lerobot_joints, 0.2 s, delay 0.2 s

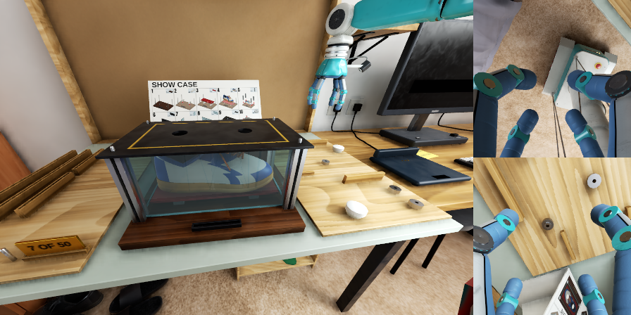R joints 58 81 -54 67 92 -90 -90, 473 -595 203, 0 0 -100, 2 100 0, 77, tips 0 -45 128, 50 0 128, 0 45 128, -51 0 127. L joints 87 89 -76 125 -76 84 28, 366 333 260, 1 0 -100, 89 -45 1, 40, tips 0 26 123, 26 0 123, 0 -27 124, -26 0 123. Torso joints 438. Base. Head -32 29. Camera 154 -48 298, 74 -47 -48, -53 -85 0
{"right_j1.pos": 58.4, "right_j2.pos": 81.4, "right_j3.pos": -54.1, "right_j4.pos": 66.7, "right_j5.pos": 92.5, "right_j6.pos": -90.2, "right_j7.pos": -90.3, "right_grip.pos": 61, "right_thumb_x.pos": 0.0, "right_thumb_y.pos": -45.4, "right_thumb_z.pos": 127.8, "right_index_x.pos": 50.5, "right_index_y.pos": 0.0, "right_index_z.pos": 127.7, "right_middle_x.pos": 0.0, "right_middle_y.pos": 45.2, "right_middle_z.pos": 128.0, "right_ring_x.pos": -51.0, "right_ring_y.pos": 0.0, "right_ring_z.pos": 127.3, "left_j1.pos": 86.7, "left_j2.pos": 88.9, "left_j3.pos": -76.1, "left_j4.pos": 125.5, "left_j5.pos": -76.3, "left_j6.pos": 83.9, "left_j7.pos": 28.2, "left_grip.pos": 32, "left_thumb_x.pos": 0.0, "left_thumb_y.pos": 26.5, "left_thumb_z.pos": 123.0, "left_index_x.pos": 26.4, "left_index_y.pos": 0.0, "left_index_z.pos": 123.2, "left_middle_x.pos": 0.0, "left_middle_y.pos": -27.1, "left_middle_z.pos": 123.6, "left_ring_x.pos": -26.3, "left_ring_y.pos": 0.0, "left_ring_z.pos": 123.1, "t1.pos": 438.3, "forward.pos": 0.0, "left.pos": 0.0, "turn_left.pos": 0.0, "pan.pos": -32.0, "tilt.pos": 28.7}

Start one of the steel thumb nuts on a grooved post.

{"right_j1.pos": 58.4, "right_j2.pos": 81.4, "right_j3.pos": -54.1, "right_j4.pos": 66.7, "right_j5.pos": 92.5, "right_j6.pos": -90.2, "right_j7.pos": -90.3, "right_grip.pos": 100, "right_thumb_x.pos": 0.0, "right_thumb_y.pos": -72.7, "right_thumb_z.pos": 122.8, "right_index_x.pos": 92.0, "right_index_y.pos": 0.0, "right_index_z.pos": 111.8, "right_middle_x.pos": 0.0, "right_middle_y.pos": 72.3, "right_middle_z.pos": 123.1, "right_ring_x.pos": -92.5, "right_ring_y.pos": 0.0, "right_ring_z.pos": 111.3, "left_j1.pos": 86.7, "left_j2.pos": 88.9, "left_j3.pos": -76.1, "left_j4.pos": 125.5, "left_j5.pos": -76.3, "left_j6.pos": 83.9, "left_j7.pos": 28.2, "left_grip.pos": 32, "left_thumb_x.pos": 0.0, "left_thumb_y.pos": 26.5, "left_thumb_z.pos": 122.9, "left_index_x.pos": 26.5, "left_index_y.pos": 0.0, "left_index_z.pos": 123.1, "left_middle_x.pos": 0.0, "left_middle_y.pos": -27.2, "left_middle_z.pos": 123.6, "left_ring_x.pos": -27.1, "left_ring_y.pos": 0.0, "left_ring_z.pos": 123.1, "t1.pos": 438.3, "forward.pos": -0.1, "left.pos": 0.0, "turn_left.pos": 0.0, "pan.pos": -31.9, "tilt.pos": 28.7}
